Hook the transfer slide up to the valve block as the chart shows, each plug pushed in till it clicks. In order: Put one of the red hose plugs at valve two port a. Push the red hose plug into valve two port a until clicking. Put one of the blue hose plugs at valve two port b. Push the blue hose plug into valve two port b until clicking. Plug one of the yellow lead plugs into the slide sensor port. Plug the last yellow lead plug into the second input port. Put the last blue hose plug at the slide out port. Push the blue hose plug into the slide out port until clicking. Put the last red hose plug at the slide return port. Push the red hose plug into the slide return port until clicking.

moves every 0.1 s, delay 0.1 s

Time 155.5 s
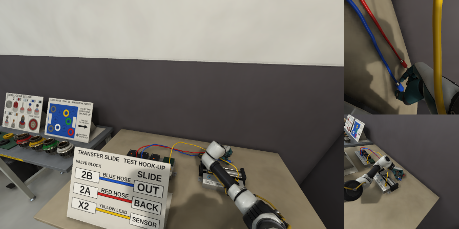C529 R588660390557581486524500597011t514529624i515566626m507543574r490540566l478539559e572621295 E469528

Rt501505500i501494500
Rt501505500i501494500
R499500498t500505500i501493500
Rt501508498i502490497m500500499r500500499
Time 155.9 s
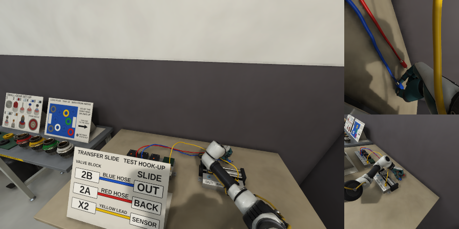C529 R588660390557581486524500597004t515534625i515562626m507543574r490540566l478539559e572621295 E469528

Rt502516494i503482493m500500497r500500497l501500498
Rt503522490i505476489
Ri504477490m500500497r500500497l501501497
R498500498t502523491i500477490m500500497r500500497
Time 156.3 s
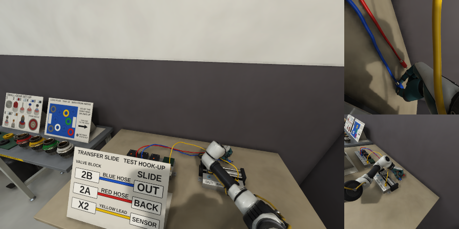C529 R588658390558580486524499597000t514536624i524558625m507543571r490540563l479539557e573621295 E469528

R499497498t506523491m500500497r500500497l500500498
R500485500499499500500t509520493i502481493m500500497r500500497l500500498
R499477499t507514496i502488496m500500497r500500497l500500498
R499479498t504512497i501490497m500500497l500501498
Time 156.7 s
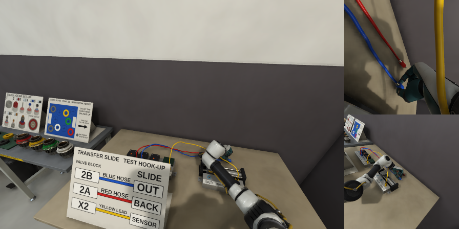C529 R588656389557581485524501597002t515535624i516560626m507543567r490540560l479540554e575619295 E469528

R499488498m500500497r500501497l500501498
Rl500501498
Rt501512496m500501498
Rr499501499l500501499
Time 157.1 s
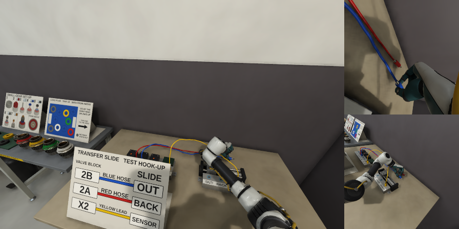C529 R588653389557581485524501597002t517535625i515561626m507544564r490541557l478541552e576618295 E469528

hold
hold
Rt500512496i502488496r500502499
hold
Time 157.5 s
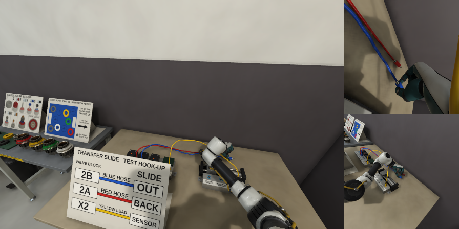C529 R588653389557581485524501597003t517535625i515561626m507545563r490542556l478542551e576618295 E469528

hold
hold
hold
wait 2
R505489500501495500500t501514496i502487496
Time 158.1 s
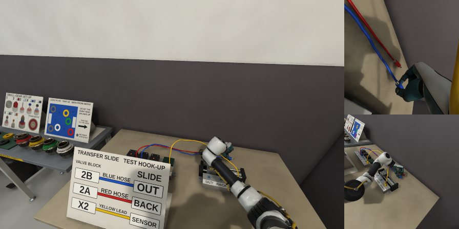C529 R588653389557581485524501597003t516535625i515560626m507545563r490543556l478542551e576618295 E469528

R509480500502489500500t501516494i503484494
R508469501502484499500t501518493i503482493
R502464501500482499500t501517494i503483494
R492454502499483500500t501520493i503480493
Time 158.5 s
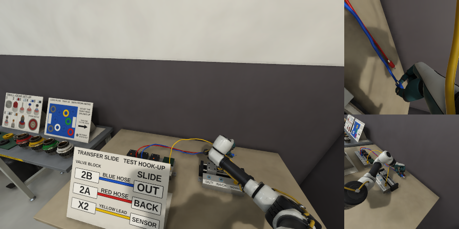C529 R591643391560580498505499600002t516535624i516560626m507545563r490543556l478542551e591607293 E469528

R484448502500486501500t502523491i504477491
R479445502502495503500t502526489i505474489
R478446502505504505500t503529487i506471486
R480453500508511508500t503532485i506468484
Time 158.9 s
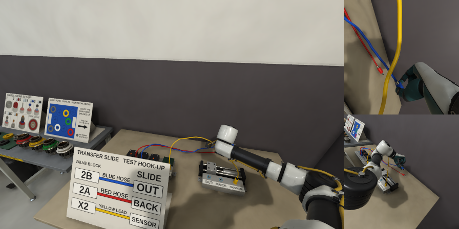C529 R584623392557582506496496600001t516536624i515560626m507545563r490543556l478542551e602583297 E469528

R484461499510514509500t502525490i505475489m500501499e495497506
R488468497511515509500t501517494i503483494l500500499e494504504
R490472496511515509500t501516494i503484494e493509503
R491474495512514509500
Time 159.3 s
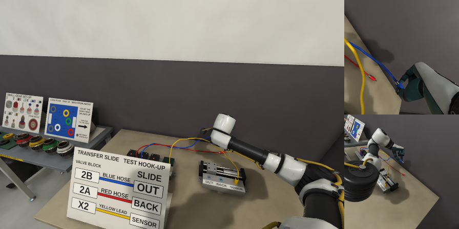C529 R579611392549587508514484598002t515535624i515560626m507545562r490543555l478542551e601582299 E469528

R491477494512514509500e496505503
R491478494513514509500l501500501e495508502
R490481493513513509500t502518494i503482493e496507502
R490482493513512509500t502516494i503483494
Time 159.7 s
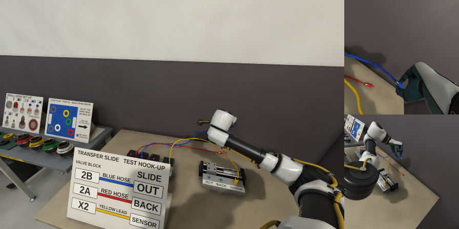C529 R575602390538591516537469588002t515535624i516560626m507545562r490544556l478542551e599585301 E469528

R490483493513512509500i502483494
R490484492514511510500e500501501
R489486491515511510500e503494499
R488487491515510509500e502497497
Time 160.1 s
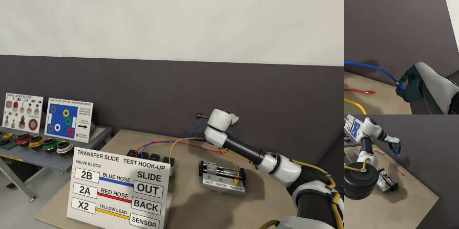C529 R571597388531592526552461576003t515535624i515560626m507545562r490544556l478542551e598586301 E469528

R486490490515509510500e495513498
R485492488515508511500e492525498
R484493487516508511500e486532496
R483495486516507511500t502518494i503482494
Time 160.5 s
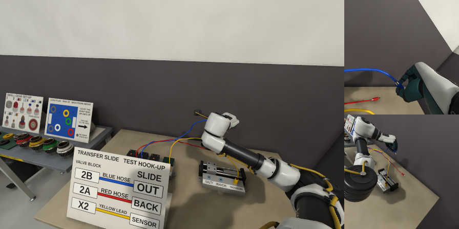C529 R566593383521587544568454557003t515535624i515560626m507545562r490544556l478542551e596592300 E469528

R483497485516507511500
R484499483516506511500t502517495i503483494
R485501482515506512500t503518494i503482493
R486503480515506512500t503517494i503483494
